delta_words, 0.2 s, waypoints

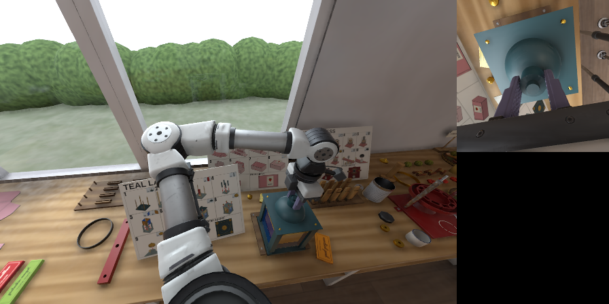R 214 435 287, 1 100 0, 11 0 -99, 33. Base. Head -7 39. Camera 674, 0 63 78, 100 0 0

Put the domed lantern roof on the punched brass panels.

R down 6 tipleft 1 close 33 B500500500 E499500
